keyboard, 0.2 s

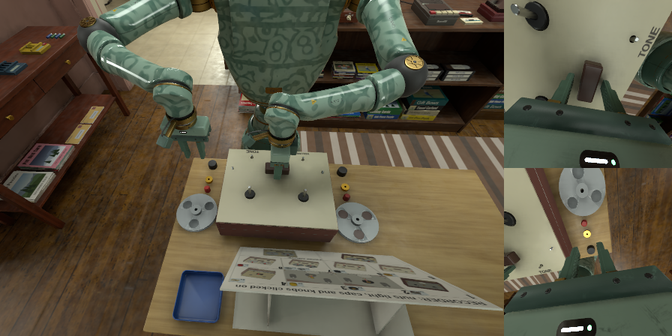R -175 498 426, 0 100 -1, -100 0 8, 32. L 61 554 414, -1 100 -1, 8 1 100, 50. Base. Camera 671, -2 80 60, 100 3 0

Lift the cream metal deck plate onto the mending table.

L> d1 f1 w1 x35
